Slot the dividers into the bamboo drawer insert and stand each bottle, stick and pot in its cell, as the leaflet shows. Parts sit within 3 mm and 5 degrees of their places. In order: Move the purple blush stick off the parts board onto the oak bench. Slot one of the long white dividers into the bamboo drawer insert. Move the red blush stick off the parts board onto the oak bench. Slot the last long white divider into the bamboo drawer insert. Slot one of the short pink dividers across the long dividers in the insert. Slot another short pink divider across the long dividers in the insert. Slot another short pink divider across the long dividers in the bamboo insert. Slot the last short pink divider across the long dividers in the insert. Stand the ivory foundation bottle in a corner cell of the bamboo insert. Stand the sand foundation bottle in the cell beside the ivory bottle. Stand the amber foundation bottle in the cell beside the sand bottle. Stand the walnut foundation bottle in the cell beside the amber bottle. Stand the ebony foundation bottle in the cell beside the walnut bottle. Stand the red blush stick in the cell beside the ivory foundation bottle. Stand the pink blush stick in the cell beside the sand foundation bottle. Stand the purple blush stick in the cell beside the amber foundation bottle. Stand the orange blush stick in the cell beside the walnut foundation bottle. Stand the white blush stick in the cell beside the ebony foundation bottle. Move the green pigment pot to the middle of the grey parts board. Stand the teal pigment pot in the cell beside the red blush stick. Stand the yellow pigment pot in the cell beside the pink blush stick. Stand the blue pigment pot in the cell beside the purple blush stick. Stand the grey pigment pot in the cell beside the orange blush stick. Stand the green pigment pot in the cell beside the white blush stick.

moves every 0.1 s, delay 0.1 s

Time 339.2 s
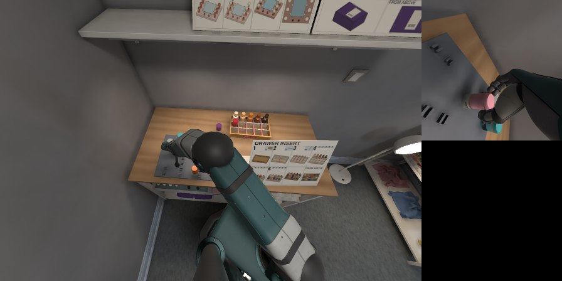C558 R439692354513590542404500529045t515516624i524577625m507577625e499574287 E535558

hold
hold
Rt500505500i500495500m500495500
hold
Ri500495500m500495500
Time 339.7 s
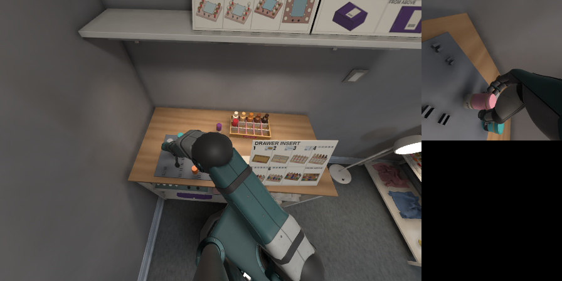C558 R439692354513590542404500529043t515517624i524576625m507576625e498574288 E535558

Rt500504500i500495500m500495500
Rt500504500i500495500m500495500
Ri500495500m500495500
Rt500502500i500499500m500499500
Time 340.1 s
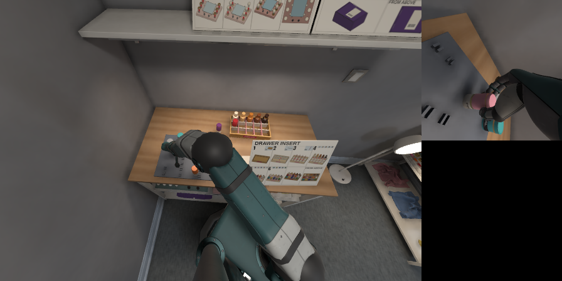C558 R439692354513590542404500529033t515522624i524570625m507570625e498574288 E535558

Rt500507499i499498499m500498499
Rt501513497i499496499m499496498
Rt501514497i499495499m499494498
R500493500t501514497i499493499m500493498
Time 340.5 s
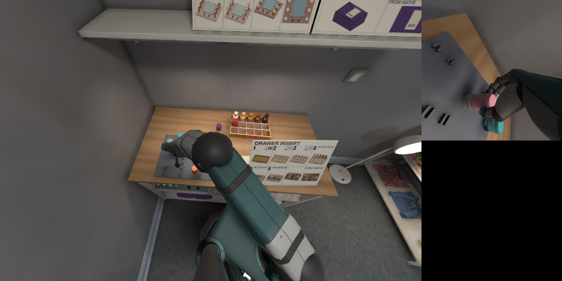C558 R439692354513590542404500529031t515523624i524569625m506569625e498574288 E535558

R500481500
R503467501500501500500m500492498
R509456503500502500500
R519456509500504500500
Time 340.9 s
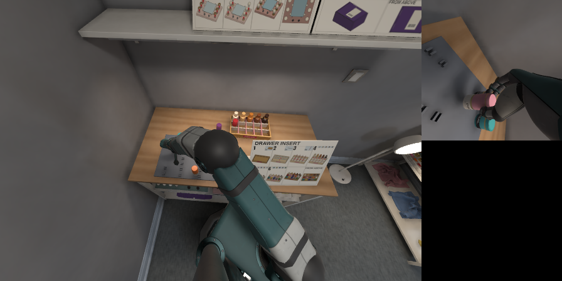C558 R440682355513590542404500529030t516523624i524568626m507569625e501569285 E535558

R533466515500506500500
R543479520500508500500
R548489524500509500500
R550495525500510500500
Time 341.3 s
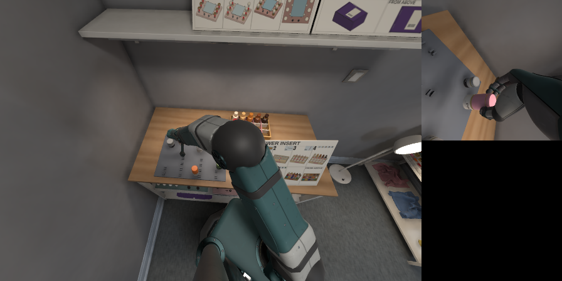C558 R454669362516590540408500539030t516523624i524568626m506569626e510558283 E535558

R552497525500510499500
R552496525500510499500
R552496525500510500500
R552497525500510500500
